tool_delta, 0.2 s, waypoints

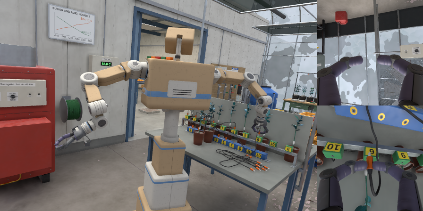R 835 441 1562, 28 87 40, -78 -4 63, 7, tips 0 -12 130, 0 11 131. L -449 413 917, -75 51 -42, 49 0 -87, 25, tips 0 21 130, 0 -20 131. Base. Camera 625, 2 18 98, 100 -9 0

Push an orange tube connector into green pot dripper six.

R449503549502484504493t500523482i500467471 L500500499500500500501t500500500i500499500 B500500500
